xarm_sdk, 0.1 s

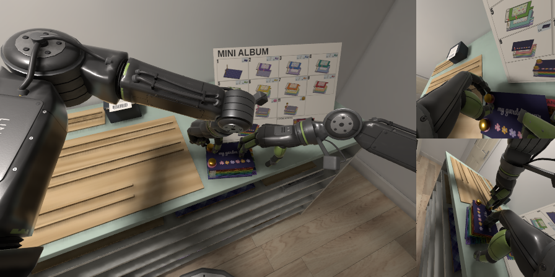R 439 -98 849, 7 26 -96, 18 95 27, 67, tips 15 6 124, 23 88 125, 6 88 125, -10 40 66, -21 39 59. L 460 39 864, 2 -4 -100, -70 -71 2, 27, tips 15 -26 124, 24 -67 125, 6 -68 125, -10 -40 66, -22 -39 59. Base. Head 6 46. Camera 99 7 1267, 70 7 -72, 10 -100 0
right.set_servo_cartesian([439.3, -97.5, 849.5, 164.6, 1.2, 169.0])
right.set_gripper_position(596)
right.move_thumb(15.2, 5.8, 124.4)
right.move_index(23.3, 87.8, 124.9)
right.move_middle(6.3, 88.3, 125.3)
right.move_ring(-9.7, 40.1, 65.7)
right.move_little(-21.1, 38.8, 59.5)
left.set_servo_cartesian([460.4, 38.6, 864.4, 178.9, -2.3, -44.5])
left.set_gripper_position(235)
left.move_thumb(15.3, -25.9, 124.1)
left.move_index(24.0, -67.4, 124.9)
left.move_middle(6.3, -67.5, 124.9)
left.move_ring(-9.8, -39.8, 65.8)
left.move_little(-21.6, -39.4, 59.4)
base.move(0.0, 0.0, 0.0)
head.move(5.7, 45.8)

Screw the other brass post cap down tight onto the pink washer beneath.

right.set_servo_cartesian([436.5, -100.7, 830.6, 167.9, 0.0, 169.2])
right.set_gripper_position(463)
right.move_thumb(15.2, 5.8, 124.5)
right.move_index(23.3, 87.9, 124.9)
right.move_middle(5.8, 76.2, 126.7)
right.move_ring(-9.8, 40.3, 65.5)
right.move_little(-20.8, 38.8, 59.5)
left.set_servo_cartesian([461.2, 38.3, 863.4, 178.9, -2.3, -45.5])
left.set_gripper_position(165)
left.move_thumb(15.3, -29.9, 124.0)
left.move_index(24.0, -63.4, 124.9)
left.move_middle(6.3, -63.6, 124.9)
left.move_ring(-9.8, -39.8, 65.6)
left.move_little(-21.5, -39.4, 59.4)
